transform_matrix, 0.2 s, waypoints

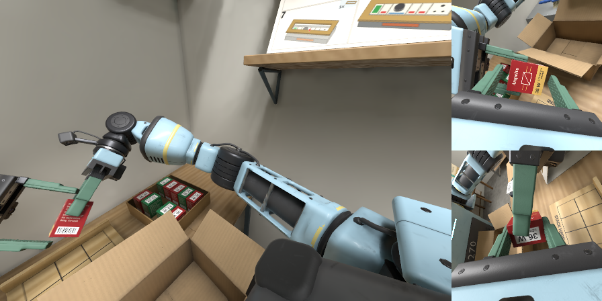R 562 -34 228, -41 73 -55, 86 12 -49, 53. L 559 -10 232, -51 -74 -44, -45 66 -60, 84. Base. Camera 182 -69 470, 59 -68 -44, -75 -66 0
right matrix: 0.291 0.863 -0.414 0.562 0.674 0.122 0.728 -0.034 0.679 -0.491 -0.546 0.228; gripper: 0.053
left matrix: -0.737 -0.447 -0.507 0.559 0.111 0.660 -0.743 -0.010 0.667 -0.604 -0.437 0.232; gripper: 0.084
base: 0.000 0.000 0.000

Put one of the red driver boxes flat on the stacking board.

right matrix: 0.291 0.863 -0.414 0.562 0.674 0.122 0.728 -0.035 0.679 -0.491 -0.546 0.228; gripper: 0.045
left matrix: -0.737 -0.447 -0.507 0.559 0.112 0.660 -0.743 -0.010 0.667 -0.604 -0.436 0.233; gripper: 0.054
